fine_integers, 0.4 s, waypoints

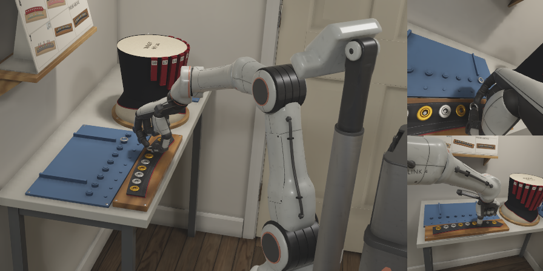R 626 -307 24, 0 1 -100, 96 -27 0, 6, tips 24 47 155, 25 85 157, 9 64 89, -14 60 80, -31 59 73. Base. Camera -259 1199 955, 38 -81 -45, -89 -45 6
62600,-30732,2416,-24997,-18923,-74,586,2441,4695,15456,2518,8452,15706,892,6370,8948,-1430,5974,8005,-3076,5927,7278,0,0,0

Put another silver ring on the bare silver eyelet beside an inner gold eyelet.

62303,-31284,2442,-25021,-18913,16,0,2449,5304,15168,2618,7776,15391,895,6396,8939,-1463,6040,7970,-3012,5921,7272,3,-11,-1
